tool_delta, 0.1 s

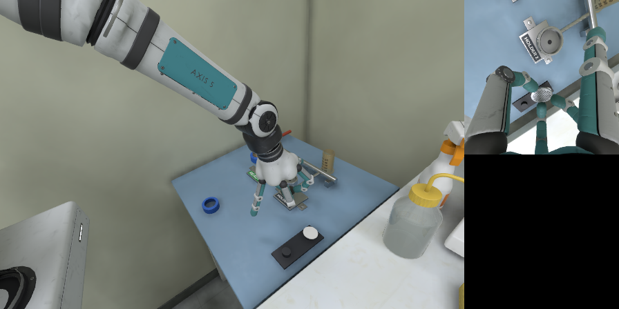R 77 423 411, 25 96 10, 61 -7 -79, 31, tips 0 -23 132, 101 -33 139, 14 19 132, -14 20 133, -101 -33 139. Base. Camera 538, -10 56 82, 98 17 0

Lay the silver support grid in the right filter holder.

R540475493506485497485t500503499i501500499m498498499r503497498l499500499
